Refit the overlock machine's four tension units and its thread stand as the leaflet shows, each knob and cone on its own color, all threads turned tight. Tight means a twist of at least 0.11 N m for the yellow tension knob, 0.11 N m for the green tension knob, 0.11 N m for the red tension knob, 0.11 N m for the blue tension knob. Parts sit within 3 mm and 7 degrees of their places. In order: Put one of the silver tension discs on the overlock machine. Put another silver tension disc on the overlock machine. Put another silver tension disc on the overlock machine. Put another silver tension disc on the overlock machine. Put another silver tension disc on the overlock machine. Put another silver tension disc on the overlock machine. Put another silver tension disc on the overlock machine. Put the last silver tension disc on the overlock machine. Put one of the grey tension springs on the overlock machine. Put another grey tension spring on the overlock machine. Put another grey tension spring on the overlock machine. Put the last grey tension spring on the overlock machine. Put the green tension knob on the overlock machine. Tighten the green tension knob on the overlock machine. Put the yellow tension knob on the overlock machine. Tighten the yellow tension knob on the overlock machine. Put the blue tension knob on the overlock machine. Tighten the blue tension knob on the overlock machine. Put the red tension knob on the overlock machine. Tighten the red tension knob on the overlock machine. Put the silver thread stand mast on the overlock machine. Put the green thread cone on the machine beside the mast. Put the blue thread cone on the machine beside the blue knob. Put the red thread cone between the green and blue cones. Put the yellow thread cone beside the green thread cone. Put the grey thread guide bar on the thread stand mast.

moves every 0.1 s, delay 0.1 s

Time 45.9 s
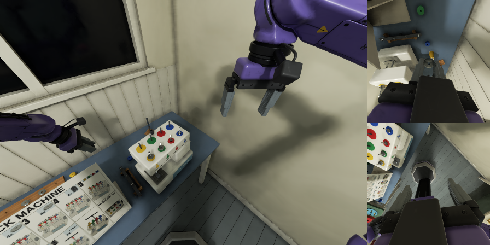C543 R542554318500600500600500503094e605527270 L397624342521594528453485587026e409519265

L566485514496519510500
L567485512495519510500
L567485510495520509500
L568485509495520509500
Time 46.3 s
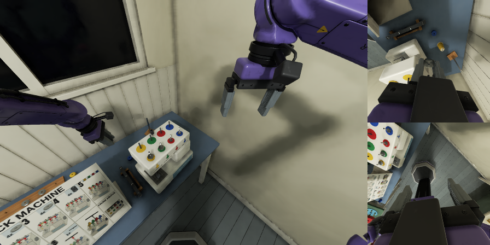C543 R542554318500600500600500503094e605527270 L419619346515597519475485596026e426515270

L568486508495520508500e540499507
L568487507495520508500e534501507
L568488505494520508500e532504508
L569490505494520507500
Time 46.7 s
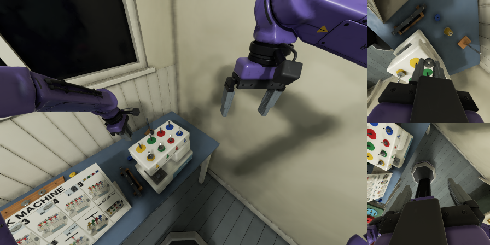C543 R542554318500600500600500503094e605527270 L442614349508599511500489599026e439515272

L569493505495521506500
L570496506495521505500
L570500506496521504500
L568503506496520503500
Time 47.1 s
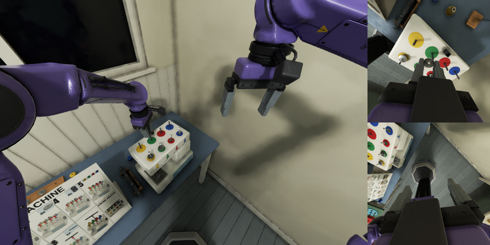C543 R542554318500600500600500503094e605527270 L465612351502600503524497597026e451519277

L559508506498517502500e521519517
L546510505499513500500e510517517
L527508503e502511512
L512504502e499505506
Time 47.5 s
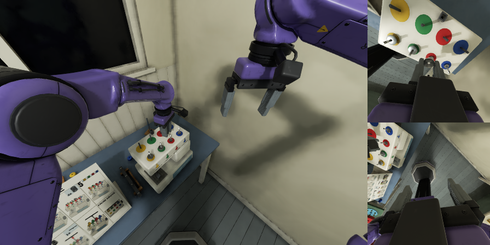C543 R541554318500600500600500503094e604527270 L484614353499600500542500591026e456525282

Le499501502
hold
hold
hold
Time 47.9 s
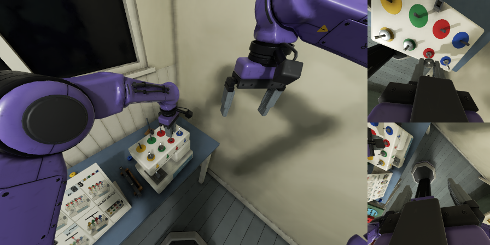C543 R542554318500600500600500503094e605527270 L486615353500600500543500590026e456525283

L500503499498500501500
L500506499496500501500
L500509499
L500511500498500501500
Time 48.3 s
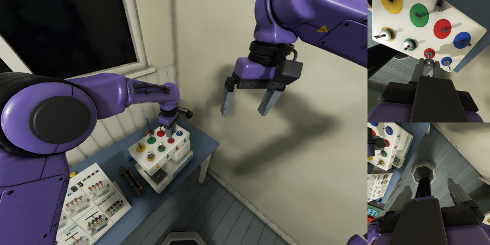C543 R542554318500600500600500503094e605527270 L486616353500600497543503590026e456527284

L500517500
L500523500e498509509
L500525499e493510512
L500523500
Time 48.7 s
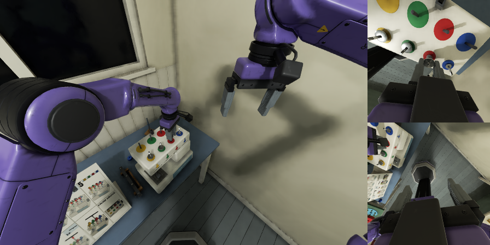C543 R542554318500600500600500503094e605527270 L486623353499600496543504590026e456529287

L500515500
hold
hold
hold
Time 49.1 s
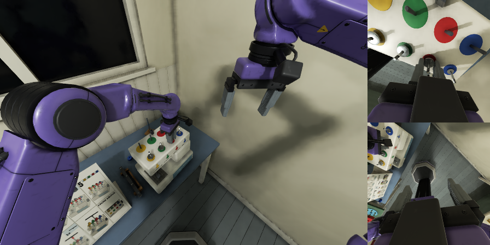C543 R542554318500600500600500503094e605527270 L486627353499600497543504590026e455531288

L500500500
hold
L500500500500500500510
hold
hold
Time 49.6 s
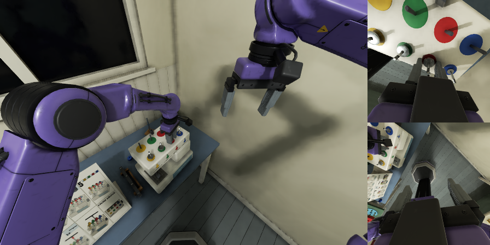C543 R542554318500600500600500503094e605527270 L486627353499600497543504590036e455531288

hold
L500493500
L500480500
L498467500
L494460501
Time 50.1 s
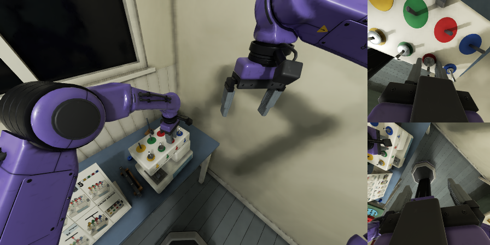C543 R542554318500600500600500503094e605527270 L486623353499600497543504590036e455529287

L481464502
L462475504500499500500
L444488505500498501500
L433498504500497501500
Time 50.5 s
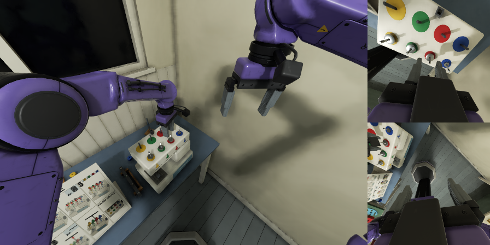C543 R541554318500600500600500503094e604527270 L478612354499600497543503590036e449524284

L430505501500497502500e466493496
L429509498501497502500e466494495
L430513494501497503500e468495494
L431516491501497504500e471496493
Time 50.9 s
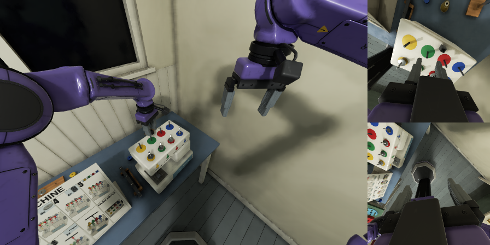C543 R542554318500600500600500503094e605527270 L456614354497600498539503592036e438522282

L432518488501497504500
L433520486502497504500
L434522484502497504500
L435523482502498504500
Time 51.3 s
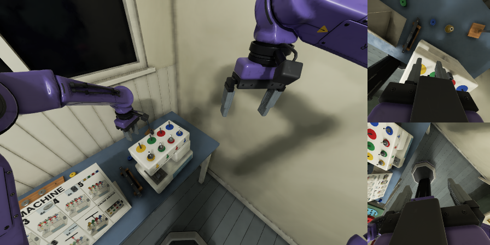C543 R542554318500600500600500503094e605527270 L433620350494600499536503593036e429521279

L436524480502498504500
L437525479502498504500e474503494
L437525478502497504500
L437525478502497504500
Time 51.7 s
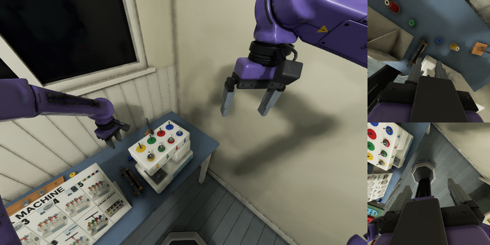C543 R542554318500600500600500503094e605527270 L411628344489599501534502594036e420522277

L437526477502497504500
L438526477502498504500
L439526476502498504500e474511497
L439526475502498504500e473512496
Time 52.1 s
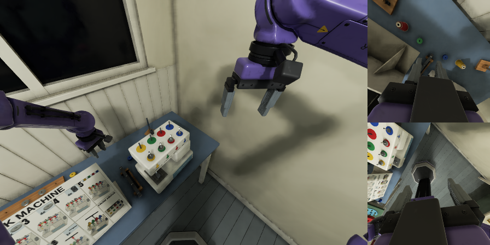C543 R542554318500600500600500503094e605527270 L391637336486599503531502595036e412525276

L439526474502497504500e472514496
L438526474502497504500e473515496
L439525474502497504500e472517495
L439525474502498504500e472519494
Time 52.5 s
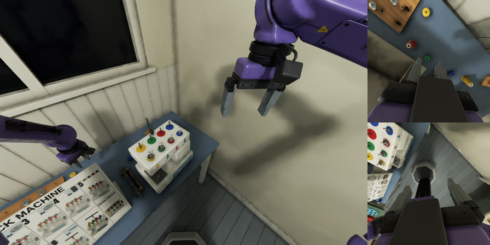C543 R542554318500600500600500503094e605527270 L370646328482598505528501596036e402530274

L439525474502498504500e471521493
L439526473502498504500e470523491
L439525473503497504500e469524489
L439525472503497504500e469527487
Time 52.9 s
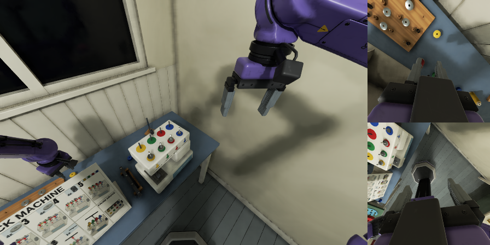C543 R542554318500600500600500503094e605527270 L350654319478597506526500597036e392537271

L439525473503497504500e469529484
L439525472502498504500e469532481
L439524472502498504500
L439524472502498503500
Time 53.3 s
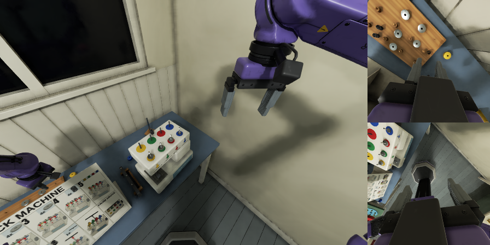C543 R542554318500600500600500503094e605527270 L330663310474596508523498597036e381548265

L439524473502498503500
L439525473502498502500
L445523475
L454521479501498501500
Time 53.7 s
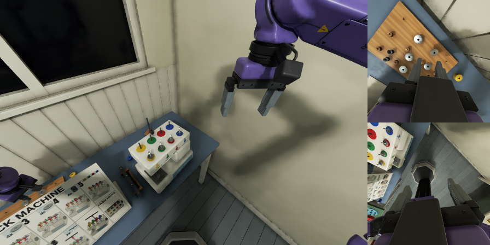C543 R542554318500600500600500503094e605527270 L310671300472595509521497598036e372563256

L467515485501498501500
L481508492
hold
hold
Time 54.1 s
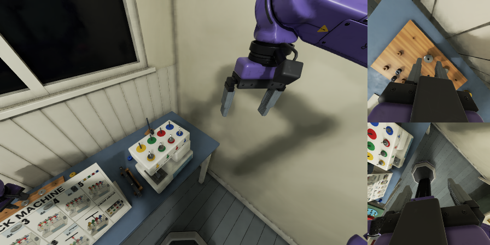C543 R542554318500600500600500503094e605527270 L300676295471595509519497598036e370572253

hold
hold
hold
hold
Le503496507
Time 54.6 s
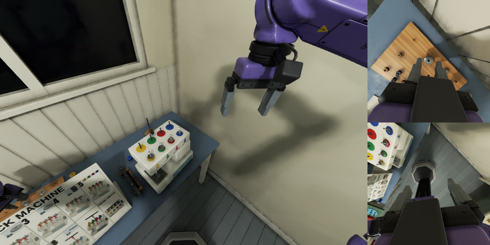C543 R542554318500600500600500503094e605527270 L300676296471595509519496598036e370571253

Le504496512
hold
hold
hold
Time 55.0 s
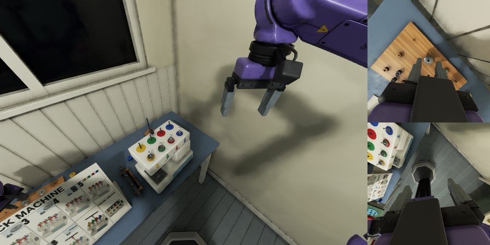C543 R542554318500600500600500503094e605527270 L300676295471595509519496598036e371570256

hold
L499507500
L497514501
L496519501500500501500
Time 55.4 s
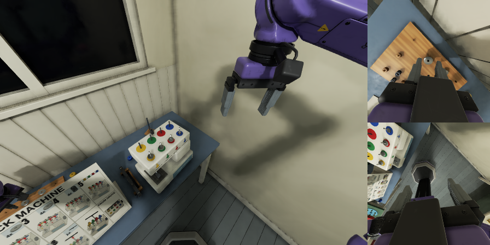C543 R542553318500600500600500503094e605527270 L299678296471595509519496598036e371572257

L496517501
L497513501
L498508501
L499505500
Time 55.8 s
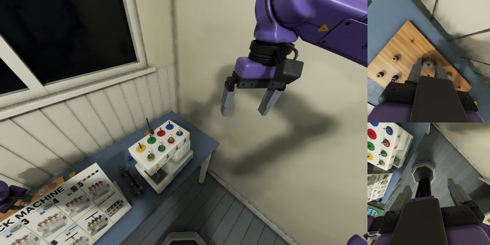C543 R542553318500600500600500503094e605527270 L298683296470595509519496598036e371578258

hold
hold
L500500500500500500464
hold
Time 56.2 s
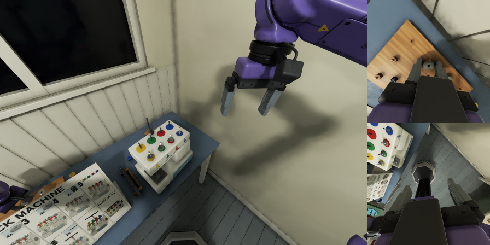C543 R542553318500600500600500503094e605527270 L298683296470595509519496598036e371578258

hold
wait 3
L500487501
L503476503
L517468509499502500500
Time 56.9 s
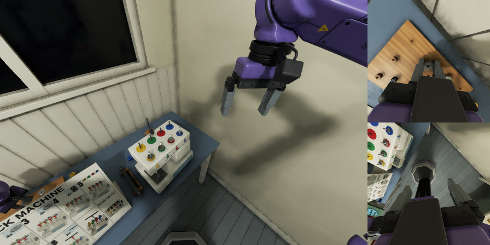C543 R542553318500600500600500503094e605527270 L298682296470595509519496598027e371575257

L533469515498505500500
L548471521497507500500
L556471524497508499500
L560472525496509499500
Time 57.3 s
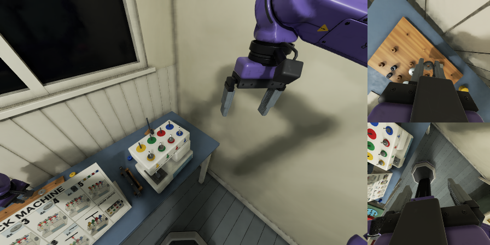C543 R542553318500600500600500503094e605527270 L309672302470595510525498597027e375559262

L562472526496509498500
L563473526495510498500
L563473527496509497500
L563474527496510497500
